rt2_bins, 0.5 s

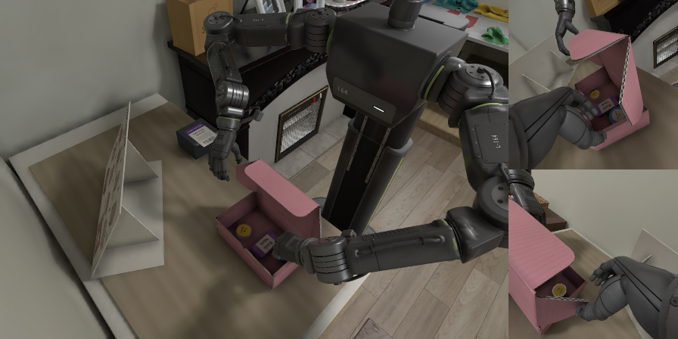R 476 -140 199, -7 28 -96, 97 25 0, 46, tips 15 10 105, 18 68 105, 3 69 105, -10 69 102, -23 70 92. L 506 128 146, -20 -1 -98, -7 100 0, 29, tips 13 -18 104, 17 -59 105, 4 -60 105, -10 -58 102, -23 -60 92. Base. Camera 828 316 824, -47 -49 -73, -74 68 2

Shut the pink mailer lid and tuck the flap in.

0 111 116 133 134 156 66 111 127 128 128 128 128 128 128 128 128 128 128 128 128 128 128 127 161 155 128 127 199 112 128 133 128 129 122 128 128 122 128 128 121 128 128 121 128 128 128 128
